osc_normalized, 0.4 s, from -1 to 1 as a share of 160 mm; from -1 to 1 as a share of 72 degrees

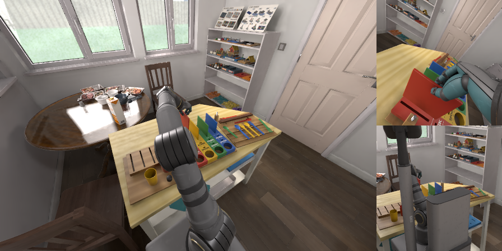R 548 -215 232, 29 -8 -95, -10 -99 5, 1, tips 13 32 104, 17 46 105, 4 46 105. Base. Head -33 39. Camera 11 111 661, 65 -43 -63, -55 -83 0

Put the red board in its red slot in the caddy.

[-0.016, 0.003, -0.284, -0.022, -0.015, 0.004, 1.00, 0.000, 0.000, 0.000, 0.000, 0.000, 0.000, 0.000, 0.000, 0.000, 0.000, 0.000, 0.000, 0.000, 0.000]
